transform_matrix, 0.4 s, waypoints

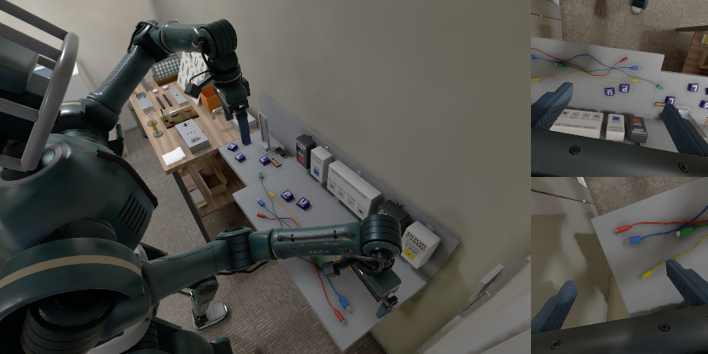R 506 -306 202, 0 0 -100, 0 100 0, 110. L 404 101 436, 0 0 -100, 0 100 0, 110. Base. Camera 264 -463 821, 23 67 -71, 90 -43 -11
right matrix: -1.000 0.000 0.001 0.506 0.000 1.000 0.001 -0.306 -0.001 0.001 -1.000 0.202; gripper: 0.110
left matrix: -1.000 -0.001 0.000 0.404 -0.001 1.000 0.000 0.101 0.000 0.000 -1.000 0.436; gripper: 0.110
base: 0.000 0.000 0.000

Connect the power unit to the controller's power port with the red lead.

right matrix: -1.000 0.000 0.000 0.506 0.000 1.000 0.000 -0.306 0.000 0.000 -1.000 0.202
left matrix: -1.000 -0.001 0.001 0.404 -0.001 1.000 0.000 0.100 -0.001 0.000 -1.000 0.437
base: 0.029 0.059 -0.121
